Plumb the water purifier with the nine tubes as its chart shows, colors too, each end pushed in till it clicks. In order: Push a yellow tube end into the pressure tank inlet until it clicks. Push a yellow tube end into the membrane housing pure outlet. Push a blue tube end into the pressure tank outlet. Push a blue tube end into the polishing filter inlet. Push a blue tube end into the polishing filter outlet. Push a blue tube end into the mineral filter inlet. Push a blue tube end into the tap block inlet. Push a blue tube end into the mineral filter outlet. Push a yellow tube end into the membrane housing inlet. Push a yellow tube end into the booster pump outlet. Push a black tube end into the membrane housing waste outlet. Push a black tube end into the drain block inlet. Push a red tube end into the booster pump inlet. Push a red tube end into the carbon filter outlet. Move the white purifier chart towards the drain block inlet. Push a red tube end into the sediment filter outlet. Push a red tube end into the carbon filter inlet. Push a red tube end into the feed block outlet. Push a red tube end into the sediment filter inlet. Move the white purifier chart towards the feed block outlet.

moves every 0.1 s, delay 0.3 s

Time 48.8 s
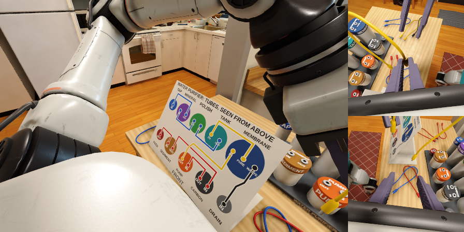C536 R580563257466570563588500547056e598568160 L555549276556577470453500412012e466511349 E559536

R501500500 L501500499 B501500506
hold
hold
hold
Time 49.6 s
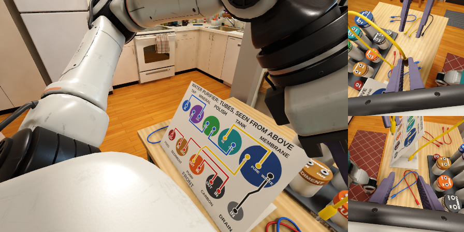C536 R580563256466570563588500547056e598568160 L556549275556577470453500412012e467511349 E559536

E484502
E457505
E423509
E392513
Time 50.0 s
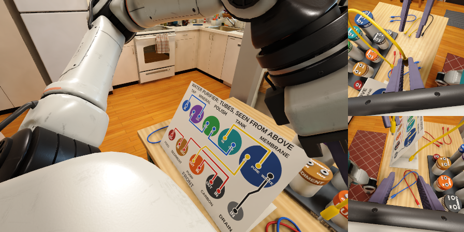C536 R580563257466570563588500547056e599568160 L556549275556577470453500412012e467511349 E559536

E371515
E363516
E368516
E386514
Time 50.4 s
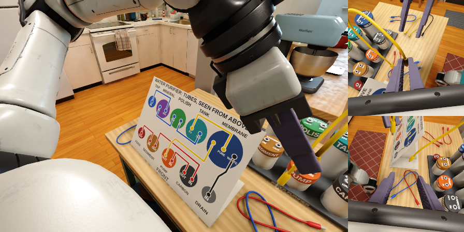C538 R570562278450570551572500570056e614567190 L541548289562577487479500402012e435510336 E543538

E416510
E451506
hold
hold
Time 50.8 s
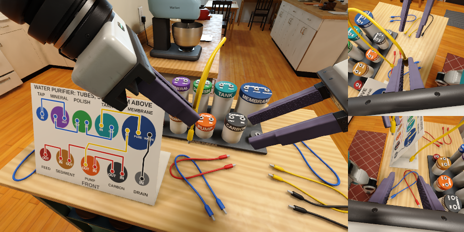C542 R532561309430570516522500598056e617566260 L502547303559577523536500407012e388509284 E510542

hold
hold
hold
hold
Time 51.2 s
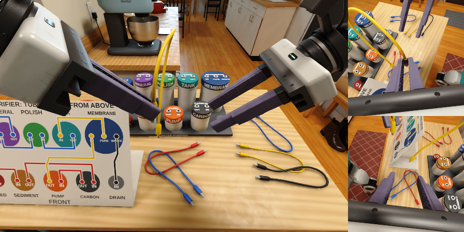C543 R518560314428570504505500600056e610565279 L489547302555577533551500414012e380508264 E500543

hold
hold
hold
hold
hold
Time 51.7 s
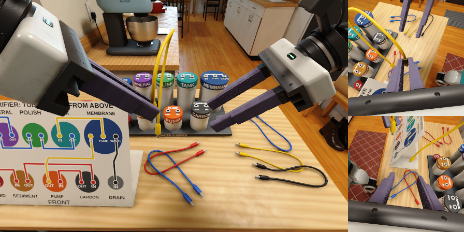C543 R518560314428570504505500600056e610565279 L489547302555577533552500414012e380508264 E500543

hold
hold
hold
hold
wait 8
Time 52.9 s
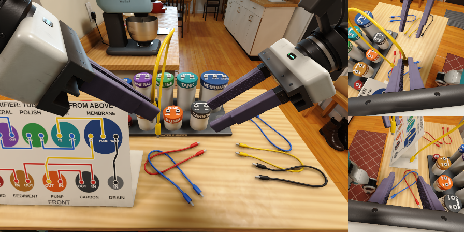C543 R518560314428570504505500600056e610565279 L489547302555577533552500414012e380508264 E500543

hold
hold
hold
hold
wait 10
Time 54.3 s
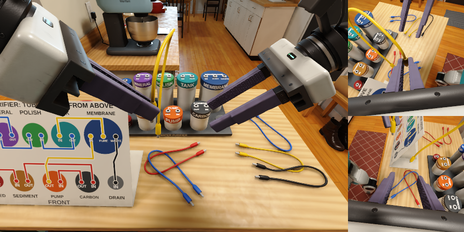C543 R518560314428570504505500600056e610565279 L489547302555577533552500414012e380508264 E500543

hold
hold
hold
hold
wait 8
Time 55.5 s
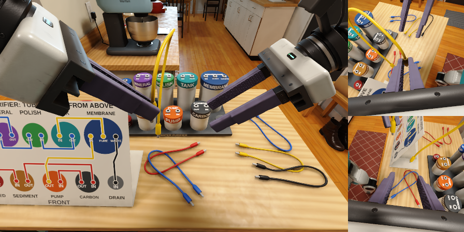C543 R518560314428570504505500600056e610565279 L489547302555577533552500414012e380508264 E500543

hold
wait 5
R491507503497500501486
R480515506493500502500
R469523510489500503500
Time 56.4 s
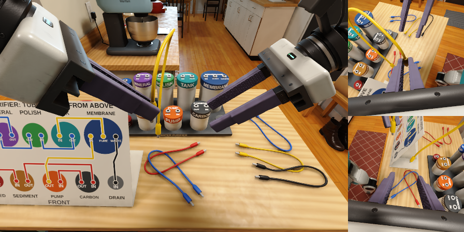C543 R518560314428570504505500600056e610565279 L489547302555577533552500414012e380508264 E500543

R462528513487501504500
R461528513488501504500
R464524510491501503500
R469517507495501502500
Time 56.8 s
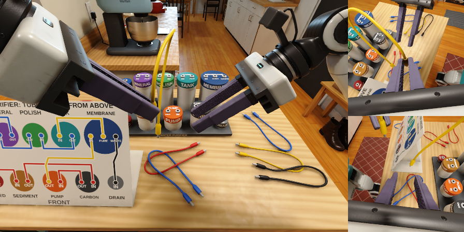C543 R508568317426567494505513599042e604569283 L489547302555577533552500414012e380508264 E500543

R474510503
R481505501
R487503501501500500460
R494502501500500500460
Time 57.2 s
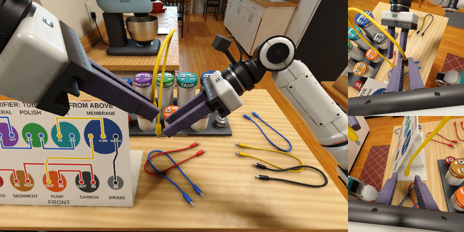C543 R492577320424563487504526597042e593575287 L489547302555577533552500414012e380508264 E500543

R498501500500501500460
R500500500500501500460
hold
hold
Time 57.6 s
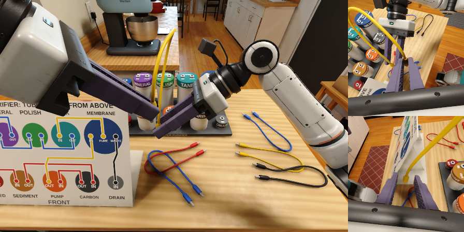C543 R488579321424563487505525597029e588576289 L489547302555577533552500414012e380508264 E500543

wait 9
R506499508501502500500 L501502508
R512498518502504500500 L503505519500499499500
R521497530502507499500 L505508532501498499500
R528496540503510499500 L506511543502498498500
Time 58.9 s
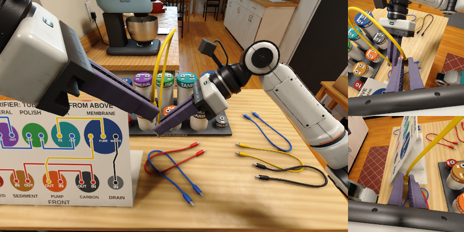C543 R488579321424563488505525597013e589576289 L489547302555577533552500414012e380508264 E500543

R531495545504512499500 L507512549501498498500e512506518
R532495547504512498500 L508513551501497498500e514505519
R533495547504512498500 L508513552502497498500e515506519
R533495547504512498500 L507512552503497498500
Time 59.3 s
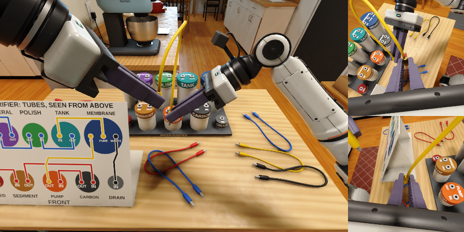C543 R496577333423564498515522596013e592573288 L491550315555576535553500415012e383511270 E500543

R533495547504513498500 L507512552502497498500
R533495547503513497500 L507512552502497498500
R533495547503512497500 L507512551502497498500
R533495546504512497500 L507512551502497498500e523510519
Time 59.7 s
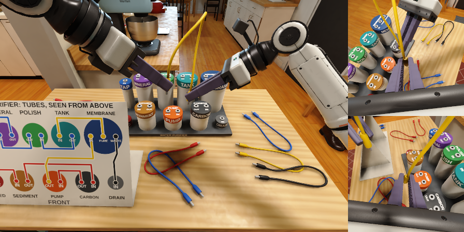C543 R510575354426566515533516593013e595568289 L494556338556574537556500417012e390514279 E500543

R534495546504513497500 L508512552503497497500e524511518
R534495546503513497500 L508512552e528514519
R530496544503513497500 L507512552502497498500e531517519
R525499541503513497500 L508512552502497498500e535516517
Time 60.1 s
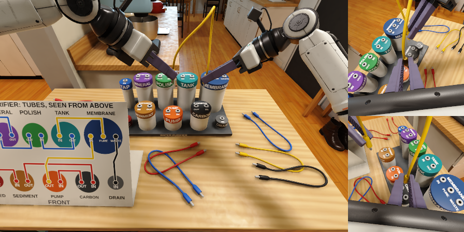C543 R525573375433567531550510586013e595562292 L497562361556572541559499419012e399519288 E500543

R515505533503512496500 L508512549503497498500
R504509525503511496500 L509512544503497498500
R498509516502509498500 L510513534502497498500
R496507509501506499500 L511513523502497498500
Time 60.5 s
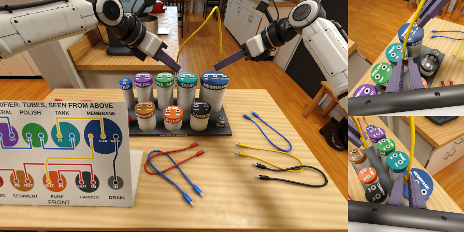C543 R538571394443568545565505575013e591554296 L500567384557570544561499421012e414526297 E500543

R498503504 L510509514502497498500
L507506508
R499500499 L503503503
hold
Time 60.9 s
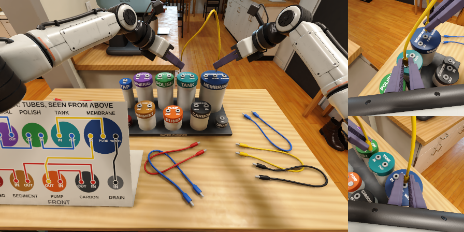C543 R539575402452569554575500566013e587555297 L504574399557567547564500423012e429533301 E500543

hold
R500500500
hold
hold
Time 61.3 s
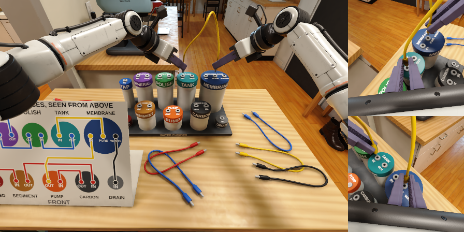C543 R538575402452569554575500566013e587555297 L506575401557566549565500424012e432535302 E500543

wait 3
L500502500
L500505501
L500508501
L500509500
R501503499 L500510500
R502506499 L500512500
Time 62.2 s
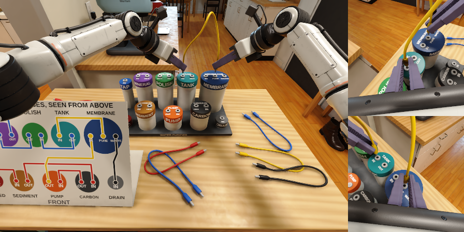C543 R538575402452569554575500566013e587555297 L506576401557566549565500424012e432535302 E500543

R502508500500501500500 L500514500
R501510500 L500519500
R500513500 L500521500
R501514502 L500524500
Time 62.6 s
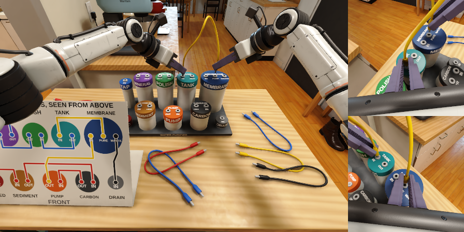C543 R539576402452569554575500566013e588556297 L506580401557566549565500424012e431538302 E500543

R501516502 L500521500
R500521501 L500520500
R500523501 L500511500e505496501
R500525501 L500503500
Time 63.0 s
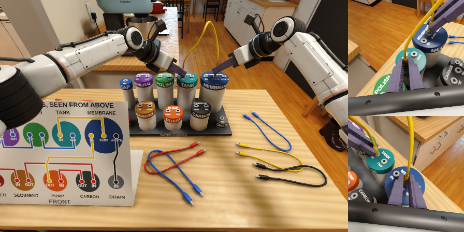C543 R539580403453568556576499565013e588558297 L506583402559563551565500424012e430541303 E500543

R501523500 L500501500
R501520500
R501512500
R501503500
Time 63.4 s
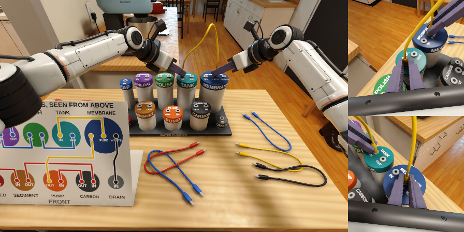C543 R539583403452567557576499565013e589561296 L506582402558564550565500424012e431539303 E500543

R500501500
hold
hold
R500501500499500500512 L500501500500500500513
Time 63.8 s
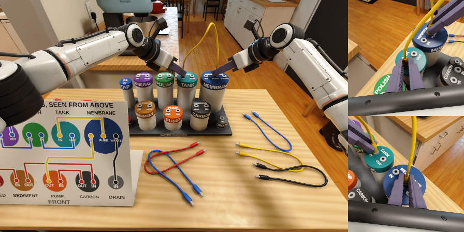C543 R539583402452568556576500565013e589560296 L506582401557565549565500424012e431538302 E500543

hold
hold
hold
R500499500
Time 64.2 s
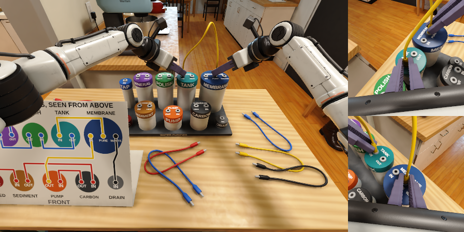C543 R539583402453569555576500565013e588559296 L506582401558565549565500424012e431538302 E500543

hold
L500499499
R502499498 L498498498
R505498495 L495498497
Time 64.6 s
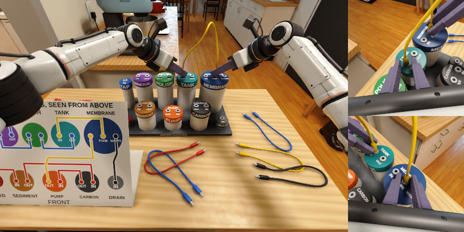C543 R539583402453569554576500565025e588559296 L506583401557566549565500424025e431539302 E500543

R508495490e514500493 L491495493
R511492486500500499500 L487492488
R514491483498504498500 L484487481500501500500
R514493481496509497500 L483483474499503501500
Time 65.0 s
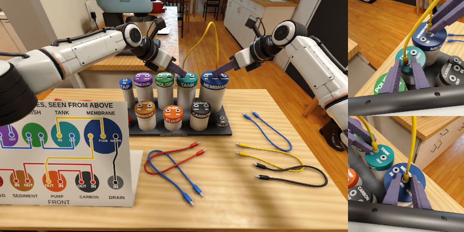C543 R540582400453569554576500565025e589560295 L505582400557566549565500424025e429538302 E500543

R513498480493517496500 L484480465499506501500
R513503478489523494500 L486480456499508500500e460486483
R512506478487526494500 L487480451499509500500
R511506477486527495506 L487480450499510501500
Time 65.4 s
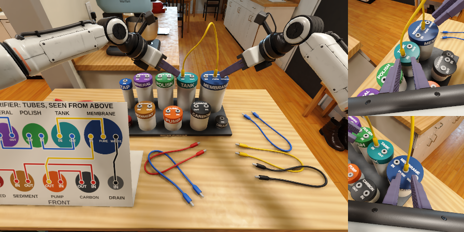C543 R547579393461573556582500557025e597560291 L498576390558566547563500422025e416534298 E500543

R511507476485528497500 L488480450499511501500
R510507476485528498500 L488480449499511501500e471493479
R511509478485528500500 L487480449499510501500e473493478
R512511480485527501500 L487480449499510501500e475494477
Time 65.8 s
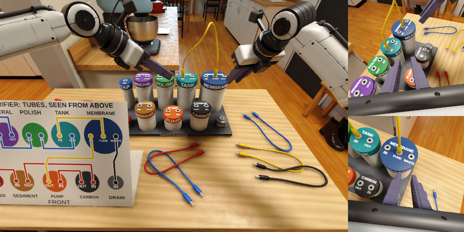C543 R552581383490586551598500520025e597557292 L492567369563567539552501415025e399529290 E500543

R515513484485527503500 L488480449499511501500
R517514488486528504500 L487481450498511501500
R517515490486528506500 L484487451498510501500
R516516491487527507500 L481494451499510500500
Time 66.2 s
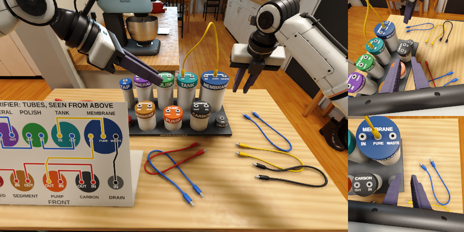C543 R557585373507595530597500478025e591554296 L487558346567568530540501408025e386526280 E500543

R516515491489527508500 L477502452499511500500e477509470
R515515492490528509500 L474510453499511501500e477510466
R514515492491528511500 L473514455499510501500e479512464
R513515493492527512500 L474514458499510501500e482513465
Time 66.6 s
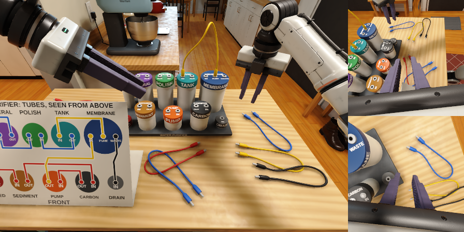C543 R565592369506600507579500439031e585552299 L479553325570568519526501403025e376527268 E500543

R514515494493527512500 L479510467499508501500e488508472
R514514495495527513500 L486507477499506501500
R513513499496527513500 L493504488
R511511505497527514500
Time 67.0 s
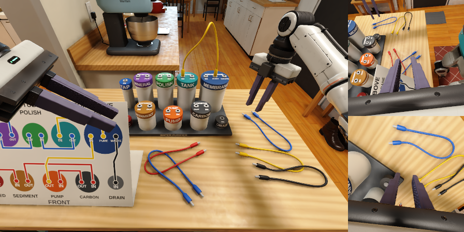C543 R571599366488599493547500412031e586552298 L468559306571569509513500401025e367532252 E500543

R507508512499528514500
R505506519501528514500
R503504523503527514500
R504504525504527514500e513515487
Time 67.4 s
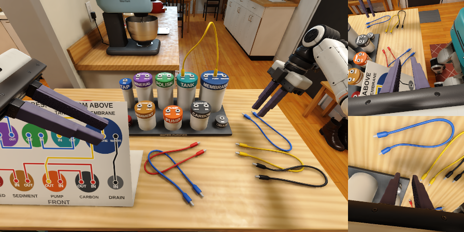C543 R576604366465594497506499400031e591556296 L465560301571570506509500400025e365533246 E500543

R505504526506528513500
R505506525507528513500
R504512521508527512500
R504517515509526511500
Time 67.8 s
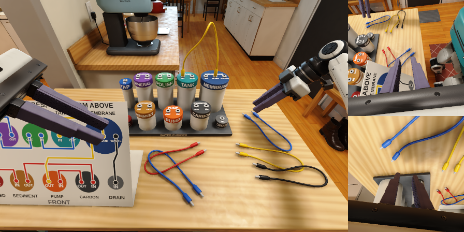C543 R578606377449584519464499407031e595560292 L465560301571570506509500400025e365533247 E500543

R503517508508520508500
R502513504506513505500
R501508502503507503500
hold
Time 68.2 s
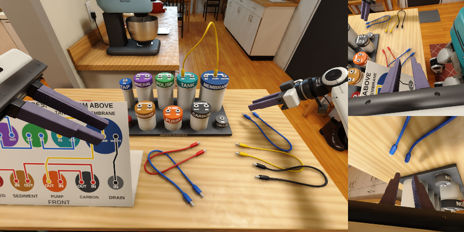C543 R579612384450571549430500428031e600577281 L465560301571570506509500400025e365533247 E500543

hold
hold
R498507499500499499500
R497515499501498499500
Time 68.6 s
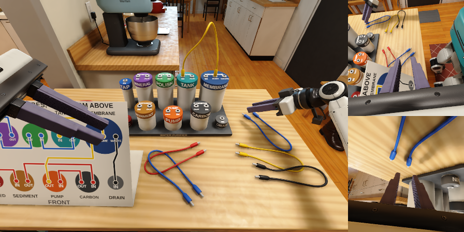C543 R580615385452567556424500435031e601584275 L465560301571570506509500400025e365533247 E500543

R498522499501498500500
R499524499500498500500
R499520499
R500514500
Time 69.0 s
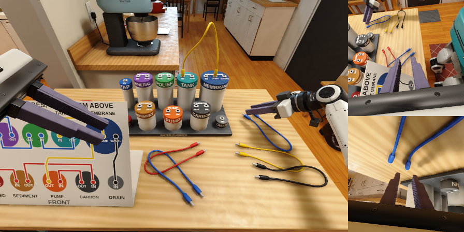C543 R579619385451567556425501434031e600585274 L465560301571570506509500400025e365533247 E500543

R501507500
R500502500
hold
R500500500500500500469
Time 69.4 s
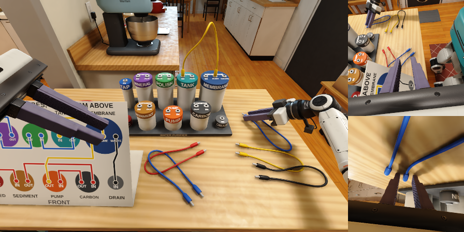C543 R579627385450567555426501432031e598587274 L465560301571570506509500400025e365533247 E500543

hold
hold
hold
hold
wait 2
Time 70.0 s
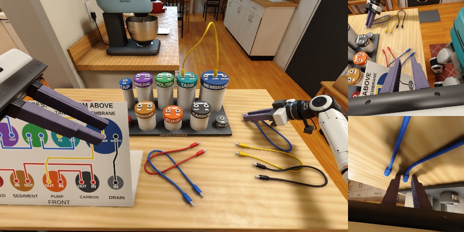C543 R579627385450567555426501432016e598587274 L465560301571570506509500400025e365533247 E500543

hold
R500494500 L500500500500500499531
R500487499500499500500
R499475496499496499500
R498465491497492498500 L499500500501501500500
R497458483495486495500
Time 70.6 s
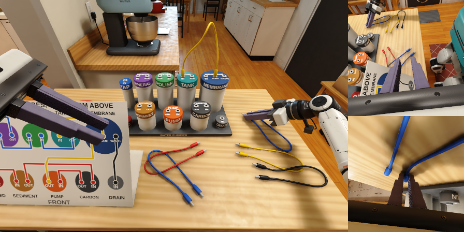C543 R579626385450567555426501432013e598587274 L465560301572570506509500400025e365534247 E500543

R495453477494480493500
R496451474494477492500
R496451473494477492500
R497451472495477491500
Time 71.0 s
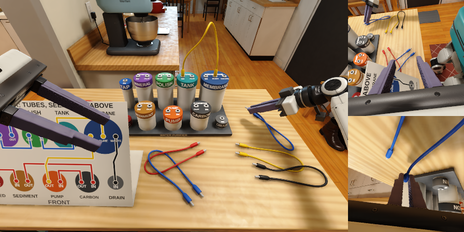C543 R578612381447571546435501424013e602581277 L465560301572569506508501400056e365534246 E500543

R498453471496477491500
R499461470497477490500e504463510 L500500500
R500469469498476490500e507466505
R501475468498476490500e512467497
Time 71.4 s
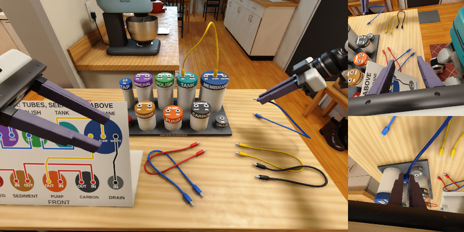C543 R577587367446582519469501405013e603561287 L465560301572569506508501400056e365534246 E500543

R502479467499477490500e518466491
R503481466500478490500e519468488 L500500500
R503482467501477491500e518468485 Le500501500
R503482468502477491500e516468484
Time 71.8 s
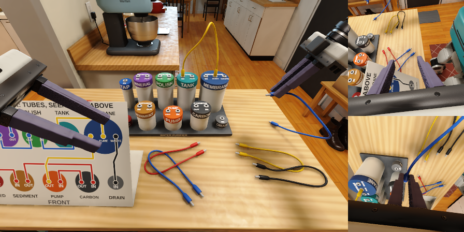C543 R577575355455589501500501400012e606550288 L465560301572569506508501400056e365534246 E500543

R503481468503477491500e514470483
R503481468504477491500e513472482
R503481470504477492500e511472481
R503480470505477492500e510475481
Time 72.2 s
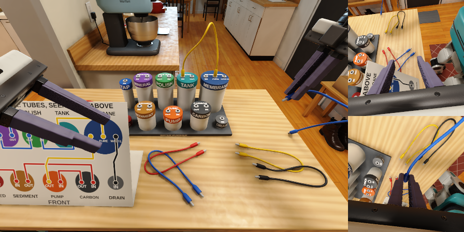C543 R579567341471595491534501406012e614536281 L465561301572569506508500400056e365534246 E500543

R503480470506478492500e510480480
R502481471506478493500e509482479
R500482473507477494500e508483479
R494484478508477494500e506484481
